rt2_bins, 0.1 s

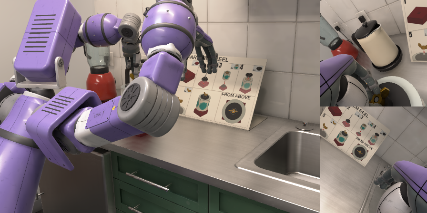R 352 -386 307, 0 0 -100, 100 0 0, 96, tips 15 -12 123, 21 106 124, 4 106 125, -13 107 122. L 521 3 230, 0 0 -100, -69 -72 0, 11, tips 15 -33 124, 24 -61 125, 6 -58 125, -10 -41 60. Base. Camera -388 -886 482, 73 62 -29, 64 -77 -4

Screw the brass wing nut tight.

0 128 128 128 128 128 128 0 128 128 128 128 128 128 128 128 128 128 128 128 128 128 128 128 128 111 255 128 128 128 128 128 128 128 128 128 128 128 127 128 128 128
